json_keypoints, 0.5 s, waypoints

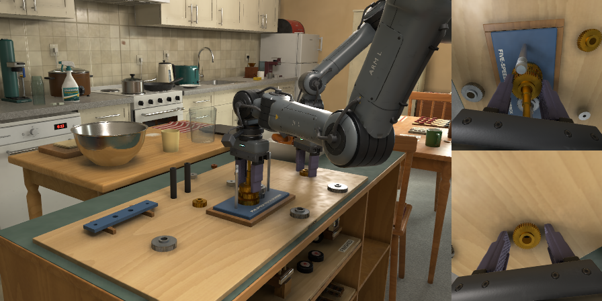R 466 -341 27, 1 0 -100, 86 -51 1, 58. L 466 26 79, 0 0 -100, 97 -26 0, 44. Base. Camera -54 890 425, 55 -80 -25, -82 -57 1
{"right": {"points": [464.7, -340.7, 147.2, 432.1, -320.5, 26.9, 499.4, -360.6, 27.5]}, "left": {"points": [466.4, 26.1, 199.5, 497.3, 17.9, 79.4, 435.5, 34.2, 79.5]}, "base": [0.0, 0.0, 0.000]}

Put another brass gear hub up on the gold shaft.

{"right": {"points": [464.5, -340.7, 147.3, 444.9, -328.2, 27.1, 486.4, -353.0, 27.5]}, "left": {"points": [466.3, 26.3, 198.5, 502.1, 16.6, 78.5, 430.6, 35.5, 78.4]}, "base": [0.2, 0.0, 0.000]}
